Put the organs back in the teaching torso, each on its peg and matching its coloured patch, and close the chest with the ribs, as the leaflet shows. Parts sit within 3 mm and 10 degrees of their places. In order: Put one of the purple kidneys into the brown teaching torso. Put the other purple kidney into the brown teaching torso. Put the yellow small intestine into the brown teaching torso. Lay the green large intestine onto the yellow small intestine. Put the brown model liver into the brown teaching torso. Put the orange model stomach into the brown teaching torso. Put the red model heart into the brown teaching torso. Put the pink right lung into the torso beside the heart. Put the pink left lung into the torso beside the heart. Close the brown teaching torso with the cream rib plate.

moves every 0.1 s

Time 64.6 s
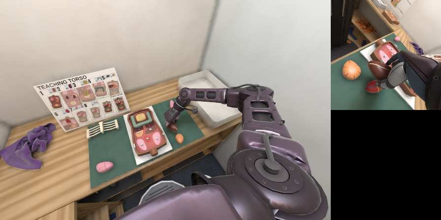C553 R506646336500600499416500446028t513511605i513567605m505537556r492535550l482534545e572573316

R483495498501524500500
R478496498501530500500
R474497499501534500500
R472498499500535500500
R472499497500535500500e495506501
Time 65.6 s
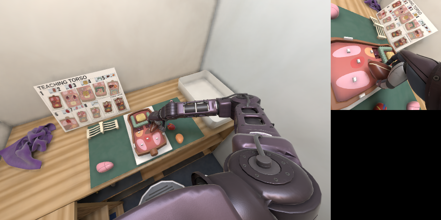C553 R481645335500600500415500553028t513511605i513567605m505537556r492535550l482534545e566584315

R483508500501528500500
R489510500501523500500
R495512500500514500500
R498512499
R500509499
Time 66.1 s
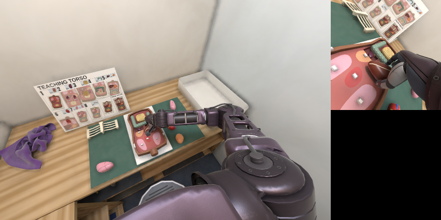C553 R477650335500600500436500577028t513511605i513567605m505537556r492535550l482534545e559594313

R499507499
R499503499501500499500
hold
hold
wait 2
R499500500500501500500
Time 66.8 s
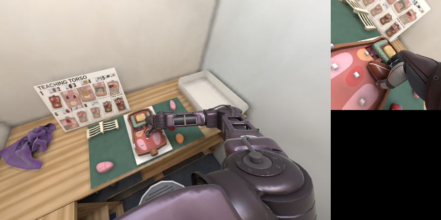C553 R476652335500600501436500577028t513511605i513567605m505537556r492535550l482534545e558595313

R498502500500503498500
R498504500500503497500
R498504500
R499503500t502507499i500494499
R499504499
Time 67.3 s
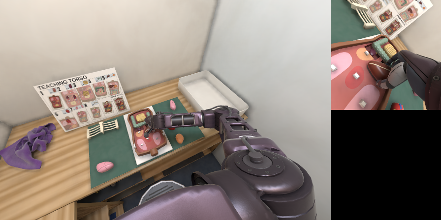C553 R476654336503600500439502579028t513511605i513567605m505537556r492535550l482534545e556596313

R500505499
R499506499
R500506499
Rt499506500i500493500
hold
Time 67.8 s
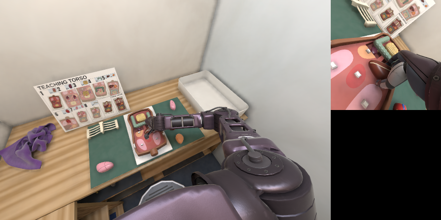C553 R476657336503600500439501579028t514511604i513567605m505537556r492535550l482534545e556597312

R499500499
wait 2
Rt500504500i501496500
Rt500501500i500499500
R499499499t500498500i500502500
R499498499t500496500i500504500e500496503
R499494499
R500489499i500503500m500500501r500500501l500500501
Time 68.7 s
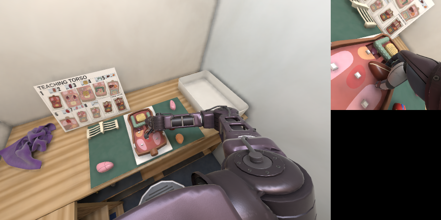C553 R476655335503600500439501579034t513507605i512570605m505537556r492535550l482534545e556596313

R500484500m500500504r500499502l500499502
R499481500m500500505r500499504l500498502
R499487499m500500504r500499504l500499502
R499494499m500500503r500500502l501499502
Rr500500502
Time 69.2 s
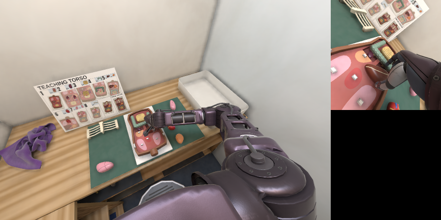C553 R476649336503600500439501579035t513507605i512572605m505537562r492534554l482532548e556594314

Rl500500501
hold
R504497498501502499500t499490500i500510500l500501501
R511492496501505500500
R522490492500509500500t500492500
R533492489500513501500
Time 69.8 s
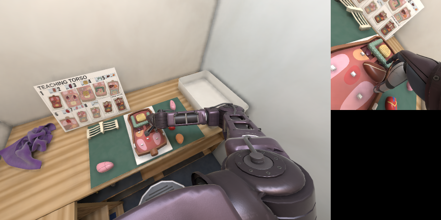C553 R481647334503600501444501583049t512497605i512581605m505537562r492534556l482533550e560593313

R542496486500516501500i500501500
R547498485500518501500
R549500484500518500500e536489483
R549500484500518500500e535486483
R546503485500517500500e532486482
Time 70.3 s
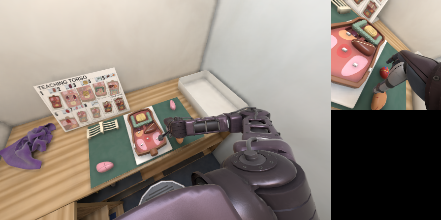C553 R501646328501600500468500595050t513496605i512582605m505537562r492534556l482533550e577589305

R542507486500516500500e527488482
R534513489500514500500
R523519492500512500500
R511520496500508500500
R503517498
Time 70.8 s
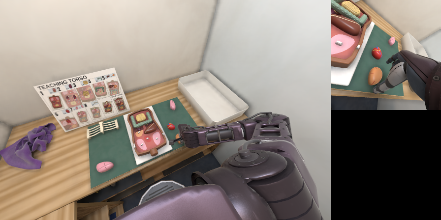C553 R519653323500600500493500600050t513496605i512582605m505537562r492534556l482533550e585587298

R500512500
R500508500
R499504500
hold
hold
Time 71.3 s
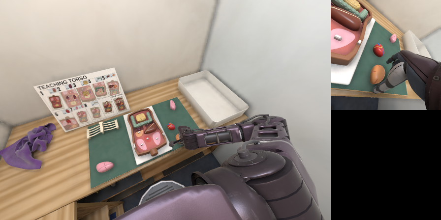C553 R519657323500600500494500600050t513496605i512582605m505537562r492534556l482533550e584589297

R499500499
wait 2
R499502502500499500500
R499505504500498500500
R499510503500497500500
R499513502
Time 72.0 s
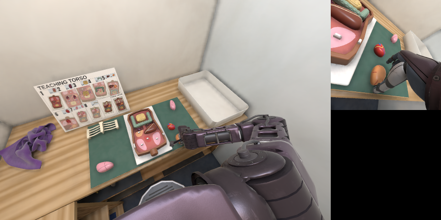C553 R519659324500600500491500600050t513496605i512582605m505537562r492534556l482533550e584589297

R499515500
R500514500
R500510500
R499505499
R499502500
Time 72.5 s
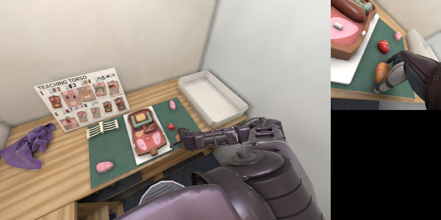C553 R519665324500600500491500600050t513496605i512582605m505537562r492534556l482533550e583592296

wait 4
Rt500503500i500496500
hold
Ri500496500
Rt500503500i500496500
Ri500496500
Rt500503500i500496500
Ri500496500
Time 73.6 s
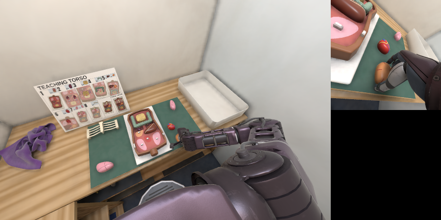C553 R519665324500600500491500600041t513502605i512574605m505537562r492534556l482533550e583592296

Rt500502500i500496500
Rt500499500i500499500
Rt500504500i501495500m500500499r500500498l500500499
R499498499500499500500t500505500m500500497l500500498
R499490499500494500500t500506500r500500497
R498480499500488500500t500506500i500495500m500500497l500500498
R496470500500479500500i500494500m500500497r500500498l500500498
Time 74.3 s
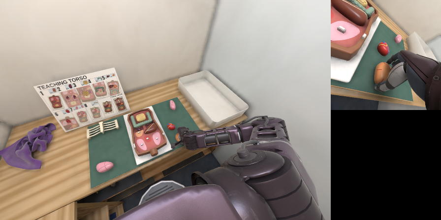C553 R519661324500600500483500599039t513503605i513572605m505537559r492534553l482533548e585589297

R493464500500471500500r499500498
R487463501500466500500m500500498l500501498
R479464502500464501500
R470472503500464501500r500501499e496481514
R463482504500464500500
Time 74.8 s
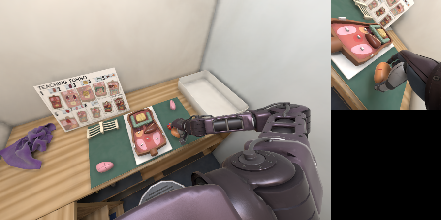C553 R511644325500600500432500574039t513503605i513572605m505537556r491534551l482534545e589575301

R459491505500465500500
R460497504500466500500
R464501503500470500500
R470504503500474500500
R478506502500480500500
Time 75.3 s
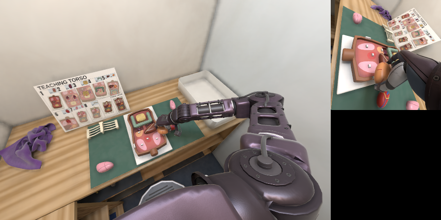C553 R494642326500600500405500531039t513503605i513572605m505537556r492535550l482534545e577576312

R486507501501485500500
R493505499
R497502499500497500500
hold
hold
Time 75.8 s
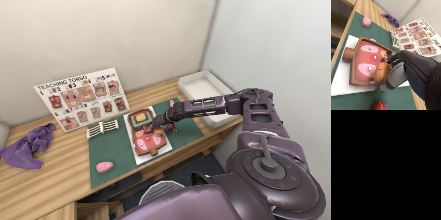C553 R489645327500600500401500513039t513503605i513572605m505537556r492535550l482534545e573576315

hold
hold
Re503509494
Re505516490
Re505519488
R499499499t501506501r500501499e504519488
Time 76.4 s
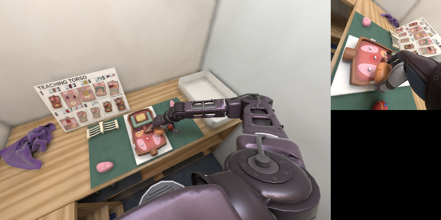C553 R489645327500600500401500514039t513503605i513572605m505537556r492535550l482534545e574581312

Re503518488
Re502519487
hold
hold
hold
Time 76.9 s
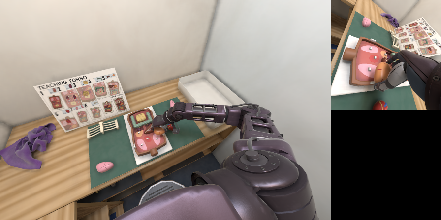C553 R489645327500600500401500514039t514503605i513572605m505537556r492535549l482534545e575588308

R494497500500493500500
R489495500500486500500
R482495501500479500500
R477496502500474500500
R472497503500470500500
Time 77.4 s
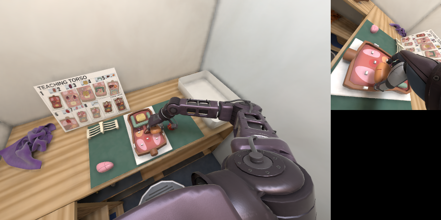C553 R483643328500600500401500487039t514503605i513572605m505537556r492535549l482534545e567588313

R471498503500467500500
R471499502500466500500
R470500502501466500500
R470501502501467500500
R471503502500467500500e445494511
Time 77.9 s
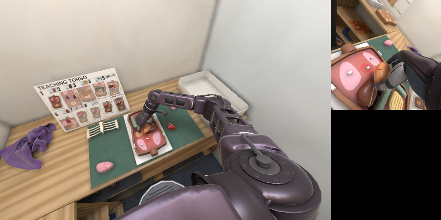C553 R468643329500600500424500435039t514503605i513572605m505537556r492536549l482534545e543590320

R475506502500470500500e447488510
R478508502501472500500e450486506
R485511501501476500500e457489502
R491512500501481500500e466493499
R497513500501489500500e479497498
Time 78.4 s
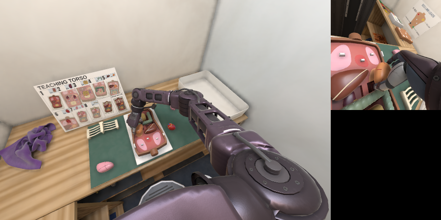C553 R460647330500600500459500409039t514503605i513572605m505537556r492535549l482534545e520584323

R499511499e489500498
R500509499e495500499
R500506499t499506500e497500500
R499503499
hold
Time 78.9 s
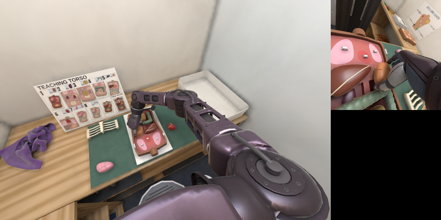C553 R459652331500600500464500407039t513503605i513572605m505537556r492535549l482534545e517584322

hold
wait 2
R500501499
R500503498
R500504498499499499500e495499499
R500504498e494497500
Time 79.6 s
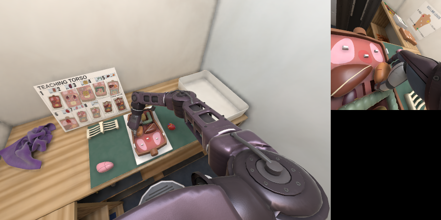C553 R459653330500600499465500406039t513503605i513572605m505537556r492536549l482534545e516584322

R499503499e496497499
R499503499
R499505498
R500506498
R500505499
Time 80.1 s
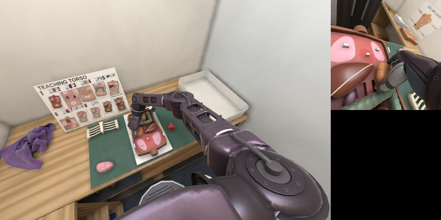C553 R459656330501600499465499406039t513503605i513572605m505537556r492536549l482534545e514585321

R499504499
hold
R500500498501500500500
hold
hold
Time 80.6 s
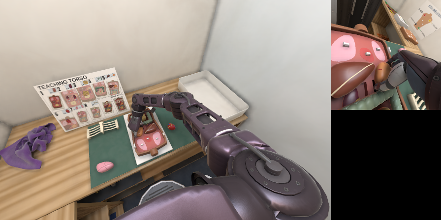C553 R459657330501600500465500406039t513503605i512572605m505537556r492535549l482534545e514585321

hold
R499500499t501504500i500496500
Rt500501500i500499500
R499499499t500498500i500502500
R499497499t500498500e500495502
R499488499i500502500e504488506
R501480499500502500500e510484510
R505478501500511500500t500501500i500504500m500500501r500499501l500500501
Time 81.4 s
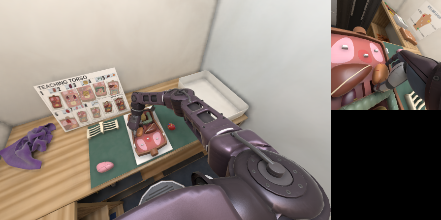C553 R459653330501600500464500407043t513500605i512574605m505537556r492535549l482534545e516582323

R511481502500522500500m500500503r500500502l500499502
R516487503500530500500m500500504l500499503
R520492504500534501500m500500504r500500502l501499503
R522496505500535501500m500500503l501500503
R522497505500536500500r500500502
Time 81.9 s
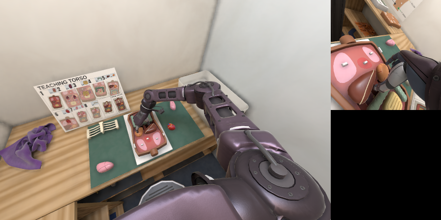C553 R467647333500600500424500435043t513501605i512578605m505537561r492535552l482533549e539577326

R522498505499535500500m500500501
R522499505500535500500t500499500r500500502
R523500506500536500500e532483497
R522500505500536500500
R522500505499535500500r500499501
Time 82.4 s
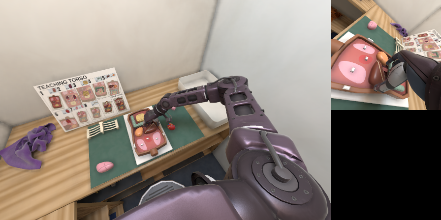C553 R479647336500600500400500492044t513500605i512578605m505537562r492535554l482533550e557570325

R521500503499535500500
R521500504500535500500
R522499506500536500500
R522499507501536500500
R522500507501536500500
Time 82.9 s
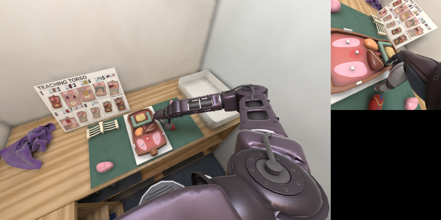C553 R489647339500600499411500545044t513500605i512578605m505537562r492534555l482533550e570575317

R522501507501536500500
R521501506500536500500
R521502506500535500500
R521504506500535500500
R519508505500533499500e497508498
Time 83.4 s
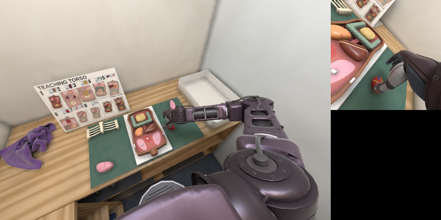C553 R500647342499600500454500589044t513500605i512578605m505537562r492534555l482533550e575582311

R515510503500530499500e492507502
R509511502500526500500e490509502
R505511501500520500500
R502512500500512500500
R500511499
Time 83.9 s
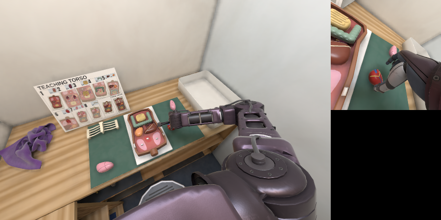C553 R506653344499600500499500600044t513500605i512578605m505537562r492534555l482533550e571586311

R499509499
R499506499
hold
hold
hold
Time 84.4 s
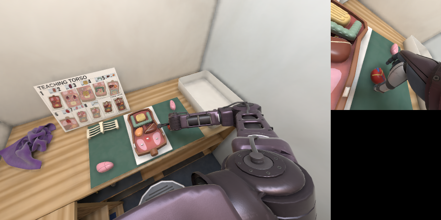C553 R506656344499600500499500600044t513500605i512578605m505537562r492534555l482533550e570588311

R500502499500500499500t500504500i500495500
R500505498
R500510498501500499500
R500513498t500503500i500497500
R500514499t500503500
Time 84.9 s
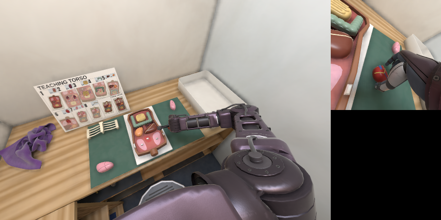C553 R507660343501600500499500600038t513504605i512573605m505537562r492534555l482533550e569590310

R499513499t500503500i500498500
R499509499t500501500i500497500
R499505499t500505500i500493500m500500498r500500498l500500499
R500501500500501500500t500501500i500498500m500500501r500499500l500499500
Ri500502500m500500501r500500501
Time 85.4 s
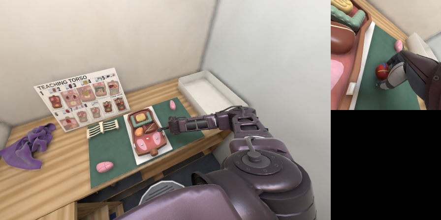C553 R507664343501600500500500600030t513509605i512567605m505537562r492534555l482533549e568592309

Rl500500501
hold
R499500499
Rt500505500i500495500
hold
Ri500495500
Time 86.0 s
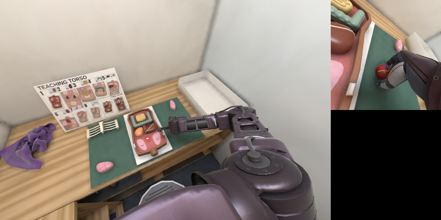C553 R507664343500600500500500600027t513512605i512566605m505537562r492534556l482533550e568592309

Rt500504500i500495500
Rt500504500i500495500
Rt500504500i500494500
Rt500501500i500498500
Rt500506499i501494499m500500499r500500498l500500499
R499496500500497500500m500500497l501500498
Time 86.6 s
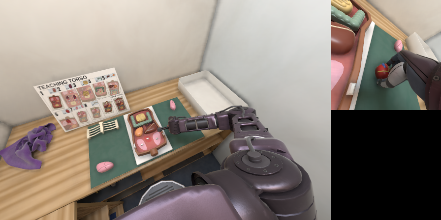C553 R507664343500600500500500600023t513514605i513562606m505537562r492534555l482533550e568592309

R499489499500492500500t500508499i501493499r500500497
R499482499500484500500m500500497l501500498
R499478498500477500500m500500497r500500498l500500498e518476503
R498476498500471500500t501507499r500500498l500500498
R496474497500468500500
